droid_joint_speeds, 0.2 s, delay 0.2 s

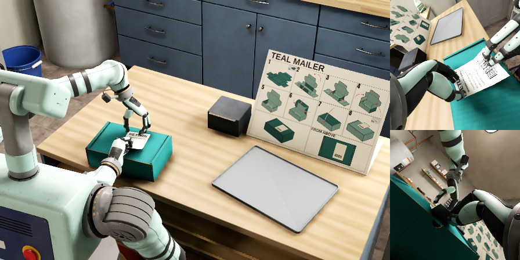R joints 26 13 -53 119 -32 -87 88, 469 -18 99, 82 -1 -57, 57 -1 82, 0, tips 13 33 104, 17 41 105, 4 43 105. L joints 85 25 -61 56 126 -92 0, 556 0 94, -25 14 -96, -24 95 21, 30, tips 13 -18 104, 18 -60 105, 3 -60 105. Torso joints 257. Base. Camera -663 -680 1178, 73 28 -62, 34 -94 -2

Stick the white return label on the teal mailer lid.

[0.00, 0.00, 0.00, 0.00, 0.00, 0.00, 0.00, 1.00, 0.000, 0.000, 0.000, 0.000, 0.000, 0.000, 0.000, 0.000, 0.000, 0.00, 0.00, 0.00, -0.01, 0.00, 0.00, 0.00, 0.62, 0.000, 0.000, 0.000, 0.000, 0.000, 0.000, 0.001, -0.005, 0.002, 0.000, 0.000, 0.000, 0.00]
